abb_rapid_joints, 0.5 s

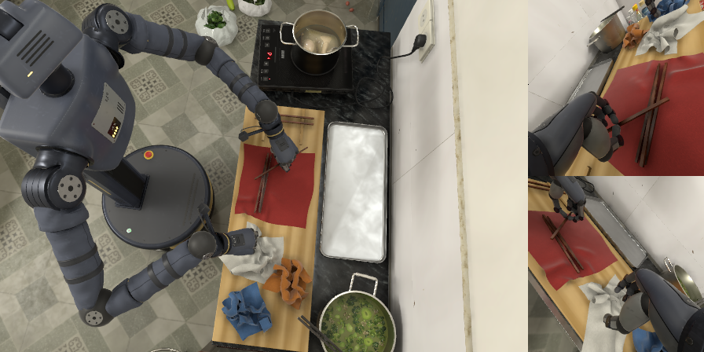R joints 24 53 -33 116 45 -66 21, 502 -237 852, 0 0 -100, 93 38 0, 28, tips 15 16 124, 15 77 125, 7 43 74, -10 41 66, -22 39 60. L joints 41 26 -53 86 50 -53 -6, 587 52 791, 6 -6 -100, -67 74 -9, 0, tips 17 -36 106, 19 -53 108, 7 -45 65, -10 -42 58, -22 -41 52. Torso joints 681. Base. Camera 577 -389 2007, -4 30 -95, 99 14 1
T_ROB_R: MoveAbsJ [23.8,52.6,-33.0,116.3,45.2,-66.2,20.8], vmax, fine, tool0;
T_ROB_R: g_MoveTo 28.5;
T_ROB_R: Set_thumb [15.0,16.4,124.2];
T_ROB_R: Set_index [14.7,76.7,125.3];
T_ROB_R: Set_middle [6.6,43.1,74.0];
T_ROB_R: Set_ring [-9.6,40.5,65.9];
T_ROB_R: Set_little [-21.7,38.7,59.6];
T_ROB_L: MoveAbsJ [41.3,25.6,-52.5,85.8,50.1,-53.4,-5.8], vmax, fine, tool0;
T_ROB_L: g_MoveTo 0.0;
T_ROB_L: Set_thumb [17.3,-36.3,106.1];
T_ROB_L: Set_index [19.1,-53.1,107.9];
T_ROB_L: Set_middle [6.7,-44.9,64.7];
T_ROB_L: Set_ring [-9.8,-42.1,57.9];
T_ROB_L: Set_little [-21.9,-41.2,52.4];
Set_torso [681.1];
Set_base [0.0,0.0,0.0];

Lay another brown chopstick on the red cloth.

T_ROB_R: g_MoveTo 28.1;
T_ROB_R: Set_thumb [15.2,16.2,124.2];
T_ROB_R: Set_index [15.4,77.1,125.3];
T_ROB_R: Set_middle [6.6,43.4,73.9];
T_ROB_R: Set_ring [-9.6,40.6,65.4];
T_ROB_R: Set_little [-21.3,39.1,58.7];
T_ROB_L: MoveAbsJ [35.8,20.0,-51.1,92.5,25.6,-60.9,21.1], vmax, fine, tool0;
T_ROB_L: g_MoveTo 0.4;
T_ROB_L: Set_thumb [18.1,-40.1,104.2];
T_ROB_L: Set_index [20.2,-49.4,105.7];
T_ROB_L: Set_middle [6.7,-45.0,64.7];
T_ROB_L: Set_ring [-9.9,-41.9,57.9];
T_ROB_L: Set_little [-21.4,-40.8,52.7];
Set_base [-0.1,0.0,0.0];
